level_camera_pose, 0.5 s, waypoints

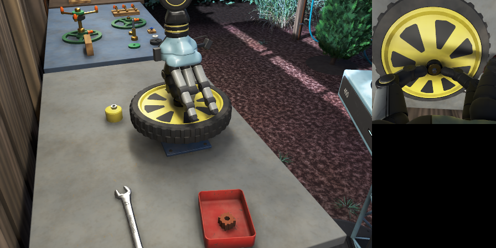R -17 438 799, 3 100 -7, 47 -7 -88, 30, tips 0 -27 159, 30 124 157, 0 26 162, -30 126 156. Camera 563, 0 54 84, 100 0 0
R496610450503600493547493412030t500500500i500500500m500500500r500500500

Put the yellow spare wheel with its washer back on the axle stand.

R496610450503600493547493412032t500499500i500502499m500501500r500501499
